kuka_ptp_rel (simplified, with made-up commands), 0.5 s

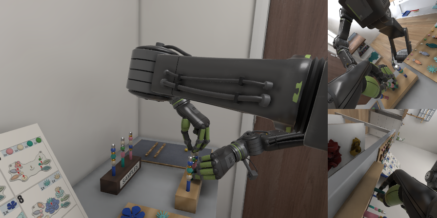R joints 70 -1 -101 56 -14 36 4, 483 248 70, 46 81 -37, -87 50 1, 0, tips 16 35 124, 17 56 126, 7 45 63, -10 43 56, -22 42 51. L joints 95 40 -104 65 132 -96 -112, 487 251 154, 1 0 -100, 71 70 0, 3, tips 15 -36 123, 23 -53 125, 6 -56 125, -10 -43 56, -22 -42 51. Torso joints 473. Base. Camera -65 479 404, 95 -22 -21, -22 -97 3

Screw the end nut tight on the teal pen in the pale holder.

R: PTP_REL {A1 0.05, A2 -0.08, A3 -0.05, A4 0.04, A5 -0.02, A6 -0.12, A7 0.09}
L: PTP_REL {A1 0.24, A2 -6.17, A3 -1.55, A4 -4.62, A5 -4.64, A6 -9.48, A7 -18.04}
L: GRIP(0.0)
